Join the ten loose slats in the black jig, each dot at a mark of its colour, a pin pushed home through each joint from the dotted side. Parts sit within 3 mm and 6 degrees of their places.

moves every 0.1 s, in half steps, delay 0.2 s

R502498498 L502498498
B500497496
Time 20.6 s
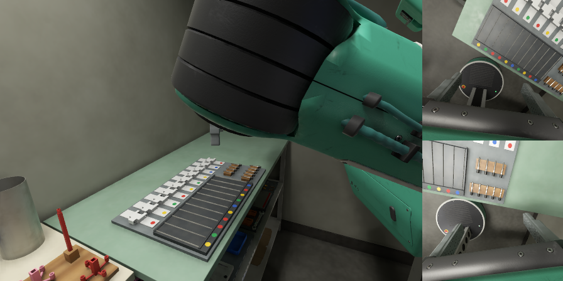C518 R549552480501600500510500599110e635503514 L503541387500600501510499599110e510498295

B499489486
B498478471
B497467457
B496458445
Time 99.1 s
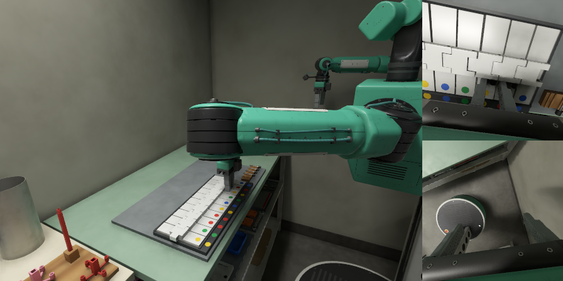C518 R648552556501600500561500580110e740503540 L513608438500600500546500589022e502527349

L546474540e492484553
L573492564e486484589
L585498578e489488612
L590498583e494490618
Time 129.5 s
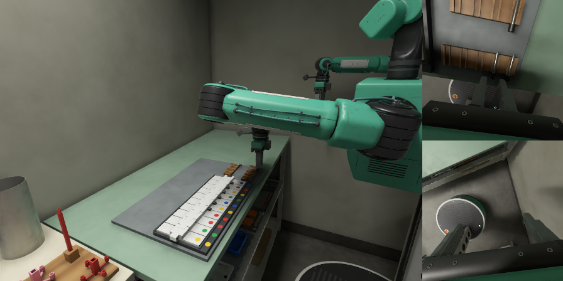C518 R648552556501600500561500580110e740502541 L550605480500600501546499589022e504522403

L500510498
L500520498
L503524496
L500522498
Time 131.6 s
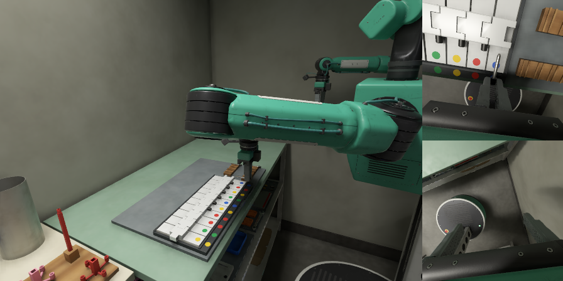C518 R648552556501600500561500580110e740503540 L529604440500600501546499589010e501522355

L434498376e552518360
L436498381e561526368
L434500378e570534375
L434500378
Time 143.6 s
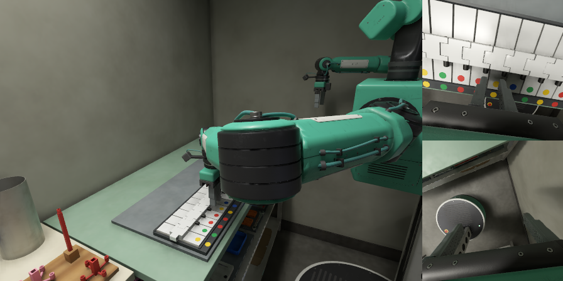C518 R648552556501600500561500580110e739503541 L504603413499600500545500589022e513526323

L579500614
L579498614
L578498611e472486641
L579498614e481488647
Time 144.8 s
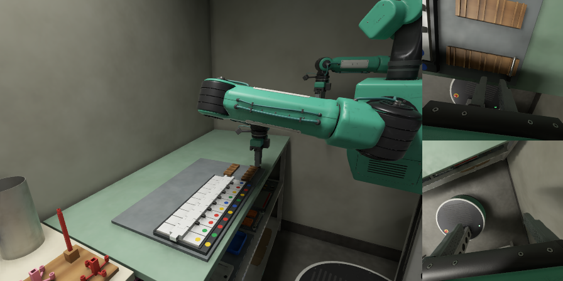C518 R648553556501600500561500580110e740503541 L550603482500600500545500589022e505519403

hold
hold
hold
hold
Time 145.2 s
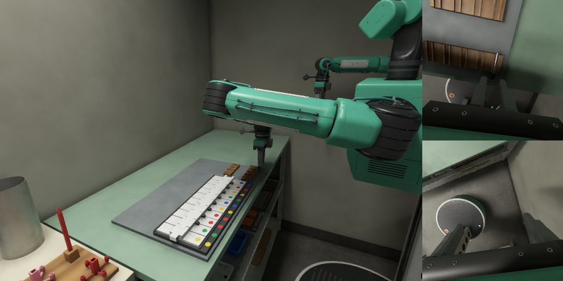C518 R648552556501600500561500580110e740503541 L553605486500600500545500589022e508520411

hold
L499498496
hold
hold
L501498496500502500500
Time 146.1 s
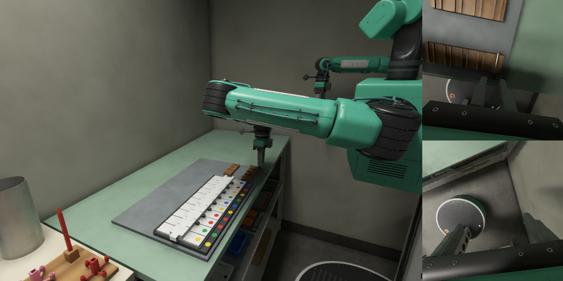C518 R648552556501600500561500580110e740503541 L553605486500600500546500589022e508520411

L502524498
L500520498
L500514498
L500506498502500500479
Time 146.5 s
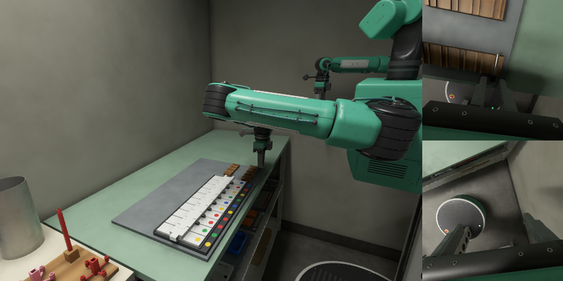C518 R648553556501600500561500580110e740503541 L553609486500600500546500589022e507523412

hold
hold
hold
L500494498
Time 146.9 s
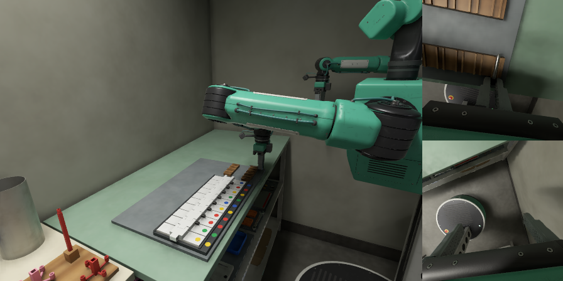C518 R648552556501600500561500580110e740503541 L553611486500600501546499589010e507524412

L500478498
L497460491
L480464458
L460478421e473482415
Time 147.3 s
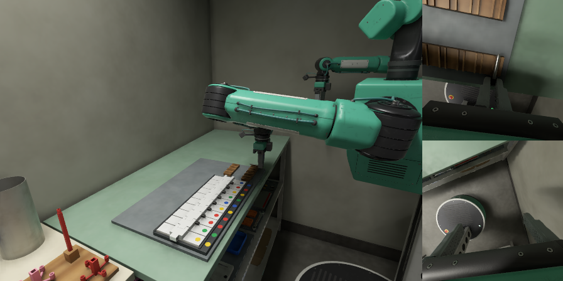C518 R648553556501600500561500580110e740503541 L553608486500600501546499589010e507523412

L444490394e471486390
L438496381e473492372
L436498377498500500500e479498361
L438498379e489506361
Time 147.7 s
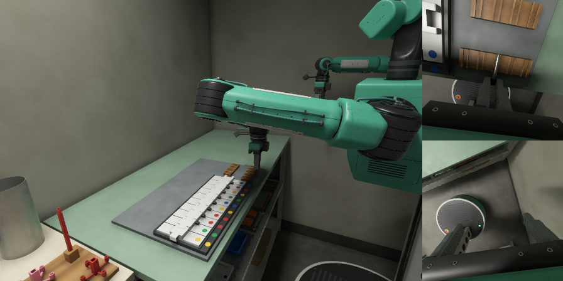C518 R648552556501600500561500580110e740503541 L544604470500600502546499589010e503519396

L436498381e500506356
L436500379e513508354
L436500379e524512350
L436498379e535520352
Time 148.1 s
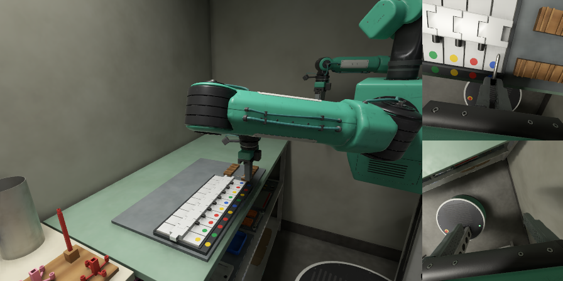C518 R648553556501600500561500580110e740503541 L529604441500600501546499589010e501520357

L436498379e547526354
L438500381e558530365
L436500381e567536367
L434498380e573540382
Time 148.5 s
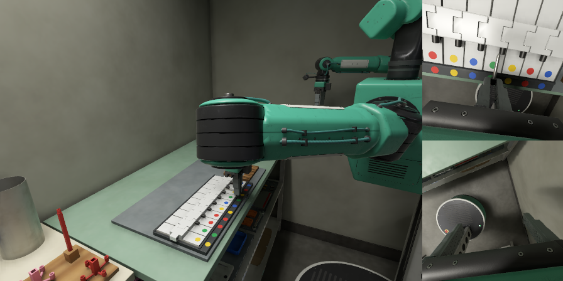C518 R648552556501600500561500580110e740503541 L518604419500600501546499589010e508523333

L434498380498498502500
L436498381
L434500380
L438502389
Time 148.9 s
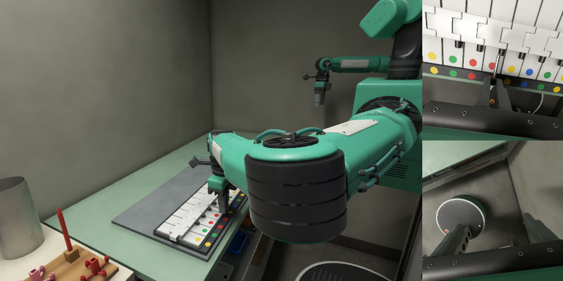C518 R648552556501600500561500580110e740503541 L504604394500600501545499589010e524531307

L458518421
L476530458
L490524484
hold
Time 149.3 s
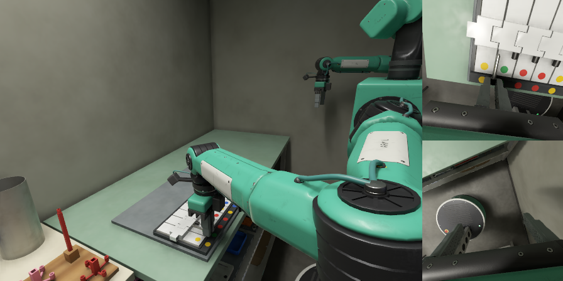C518 R648552555501600500561500580110e739503541 L494608374500600501545499589010e538539293

hold
hold
hold
hold
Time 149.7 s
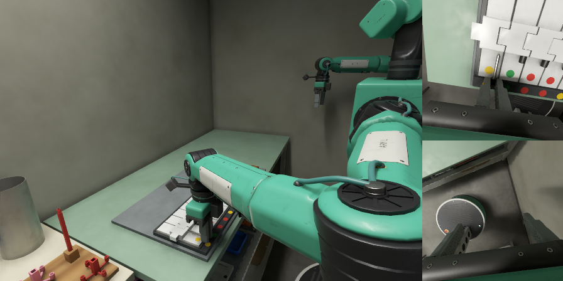C518 R648552556501600500561500580110e739503541 L493609373500600500545500589010e539539293

L502498502
L504498503
hold
hold
hold
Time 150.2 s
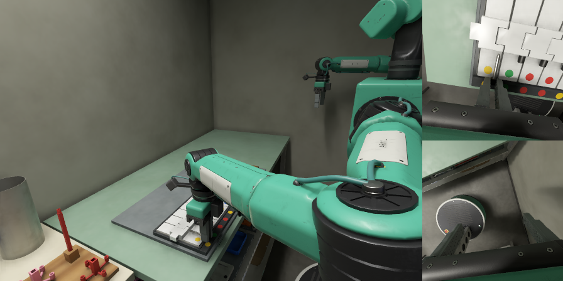C518 R648552556501600500561500580110e739503541 L494609373499600500545500589010e538539293

L498498500
L494498501
L489498504
L483498507
L474498512
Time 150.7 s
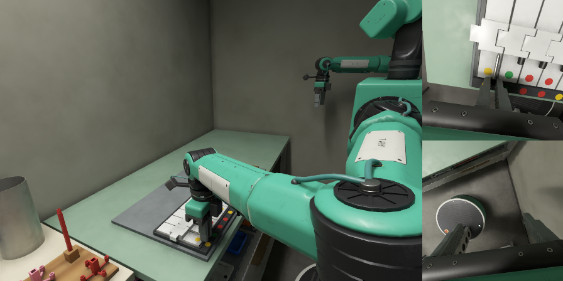C518 R648552556501600500561500580110e739503541 L492609374500600500545500589010e537539294

L467498517
L467500519
L471500516502500502500
L480498509
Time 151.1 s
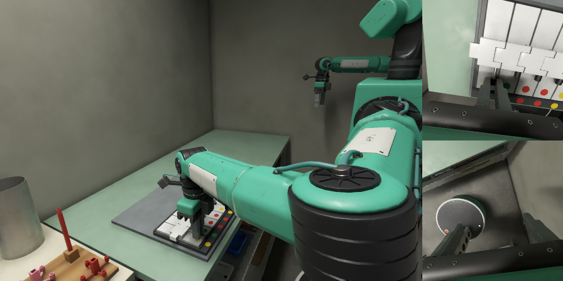C518 R648552556501600500561500580110e739503541 L486609377500600500545500589010e533537297

L491496505
L498498502
hold
hold
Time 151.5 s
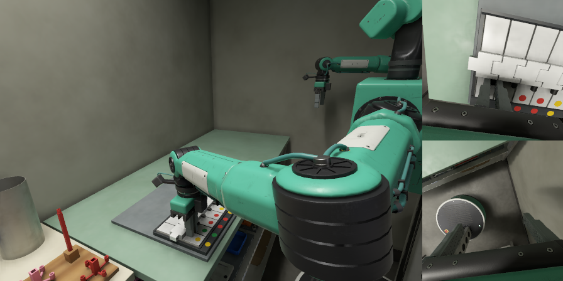C518 R648552555501600500561500580110e739503541 L483609378499600501545500589010e530536300

L500498500500500500512
hold
hold
hold
L502494500
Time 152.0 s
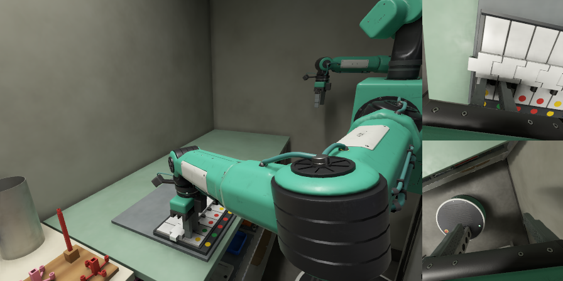C518 R648552556501600500561500580110e739503541 L483609379499600501545500589022e530536300

L502478500
L502456498
L507430495
L515412492500500500540
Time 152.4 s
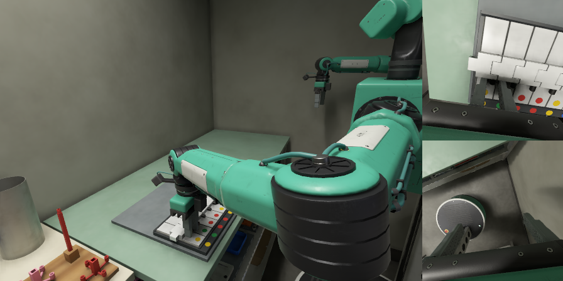C518 R648552556501600500561500580110e740503541 L483606379499600501545500589022e531536300

L531400483500500500540
L544402477500500500540
L542418476500500500540
L533444483498500500540
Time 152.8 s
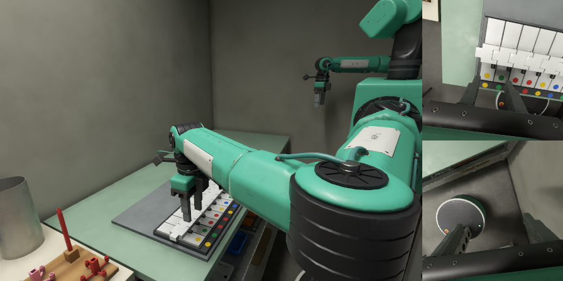C518 R648552556501600500561500580110e740503541 L486590377499600501545500589056e534536297

L518470491
hold
hold
L502500498
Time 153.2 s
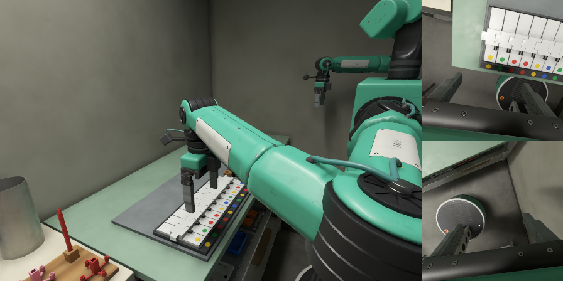C518 R648552556501600500561500580110e739503541 L493577374499600501545500589110e538538294

hold
hold
hold
hold
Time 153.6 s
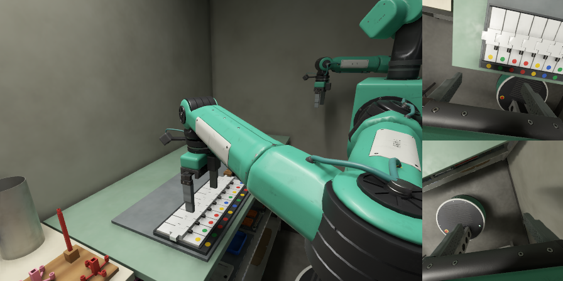C518 R648552556501600500561500580110e739503541 L493577374499600500545500589110e538538294

hold
hold
hold
hold
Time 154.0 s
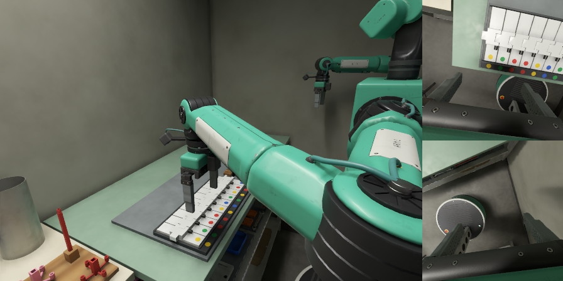C518 R648552556501600500561500580110e739503541 L493577374499600500545500589110e538538294

done
